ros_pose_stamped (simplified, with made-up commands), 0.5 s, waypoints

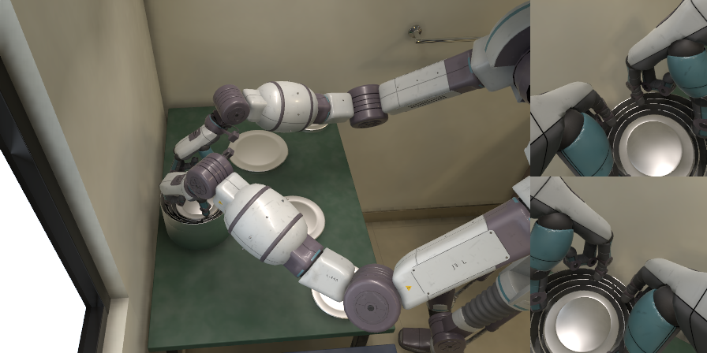R 867 -67 136, -3 16 -99, 97 22 1, 62, tips 20 1 153, 21 113 155, 9 54 88. L 871 30 137, -4 -16 -99, -97 26 0, 62, tips 20 -1 153, 21 -113 155, 9 -55 87. Base. Camera 573 851 1141, 7 -69 -72, -99 -10 0
right_pose: {position: {x: 0.8673, y: -0.0672, z: 0.1362}, orientation: {x: -0.621, y: -0.780, z: -0.053, w: 0.059}}
right_gripper: {position: 0.0621}
right_thumb: {thumb_x: 0.0200, thumb_y: 0.0008, thumb_z: 0.1533}
right_index: {index_x: 0.0205, index_y: 0.1127, index_z: 0.1549}
right_middle: {middle_x: 0.0087, middle_y: 0.0539, middle_z: 0.0876}
left_pose: {position: {x: 0.8706, y: 0.0303, z: 0.1370}, orientation: {x: 0.607, y: -0.791, z: 0.051, w: 0.063}}
left_gripper: {position: 0.0618}
left_thumb: {thumb_x: 0.0205, thumb_y: -0.0015, thumb_z: 0.1533}
left_index: {index_x: 0.0206, index_y: -0.1128, index_z: 0.1548}
left_middle: {middle_x: 0.0086, middle_y: -0.0546, middle_z: 0.0873}
base: {forward: 0.0000, left: 0.0000, turn_left: 0.000}

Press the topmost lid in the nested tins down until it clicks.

right_pose: {position: {x: 0.8615, y: -0.0557, z: 0.1354}, orientation: {x: -0.632, y: -0.767, z: -0.074, w: 0.087}}
right_gripper: {position: 0.0431}
right_thumb: {thumb_x: 0.0214, thumb_y: 0.0128, thumb_z: 0.1533}
right_index: {index_x: 0.0215, index_y: 0.0997, index_z: 0.1549}
right_middle: {middle_x: 0.0087, middle_y: 0.0546, middle_z: 0.0925}
left_pose: {position: {x: 0.8636, y: 0.0207, z: 0.1361}, orientation: {x: 0.618, y: -0.778, z: 0.073, w: 0.087}}
left_gripper: {position: 0.0421}
left_thumb: {thumb_x: 0.0214, thumb_y: -0.0138, thumb_z: 0.1533}
left_index: {index_x: 0.0214, index_y: -0.0992, index_z: 0.1548}
left_middle: {middle_x: 0.0086, middle_y: -0.0541, middle_z: 0.0934}
base: {forward: 0.0000, left: 0.0001, turn_left: 0.000}
